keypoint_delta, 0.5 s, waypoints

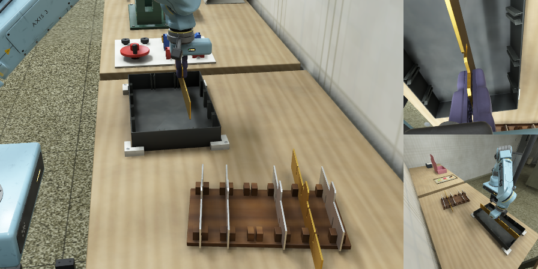R -50 512 1232, 0 100 0, 99 0 15, 2. Base. Camera 635, 0 49 87, 100 -1 0

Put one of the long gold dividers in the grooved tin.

R500529501505499501496499499 B500500500
